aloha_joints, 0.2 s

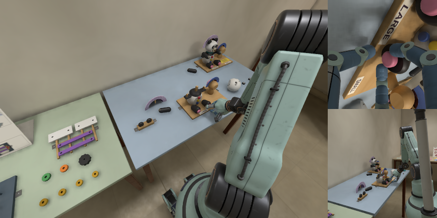R joints 60 33 127 102 38 -153, 321 -344 37, 62 -4 -79, 78 -2 62, 25, tips 0 -19 146, 19 9 146, -18 10 146. Torso joints 273. Base. Head -31 52. Camera 37 171 675, 53 -32 -79, -51 -86 0
[1.042, 0.567, 2.220, 1.784, 0.668, -2.666, 0.17, 0.000, -0.019, 0.146, 0.019, 0.009, 0.146, -0.018, 0.010, 0.146, 0.273, 0.000, 0.000, 0.000, -0.540, 0.908]

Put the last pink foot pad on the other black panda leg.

[1.041, 0.568, 2.220, 1.784, 0.668, -2.666, 0.22, 0.000, -0.024, 0.146, 0.021, 0.012, 0.146, -0.021, 0.012, 0.147, 0.273, 0.000, 0.000, 0.000, -0.539, 0.908]
